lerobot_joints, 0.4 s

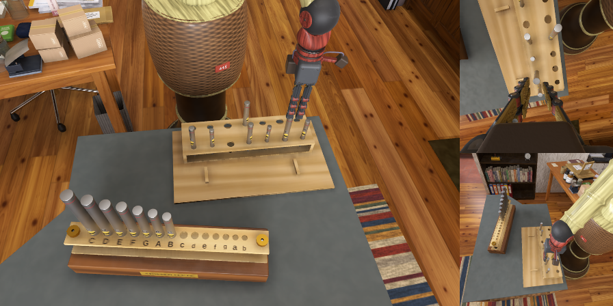R joints -2 15 35 94 -1 36 126, 569 17 201, 0 -1 -100, -83 55 -1, 31. Torso joints 310. Camera 1012 -478 860, -49 32 -81, 52 85 2
{"j1.pos": -1.9, "j2.pos": 14.7, "j3.pos": 35.2, "j4.pos": 93.6, "j5.pos": -0.6, "j6.pos": 36.1, "j7.pos": 126.1, "grip.pos": 23, "t1.pos": 309.6}

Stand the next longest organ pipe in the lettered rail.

{"j1.pos": -2.1, "j2.pos": 15.3, "j3.pos": 35.7, "j4.pos": 93.5, "j5.pos": 0.1, "j6.pos": 35.1, "j7.pos": 125.7, "grip.pos": 23, "t1.pos": 309.6}
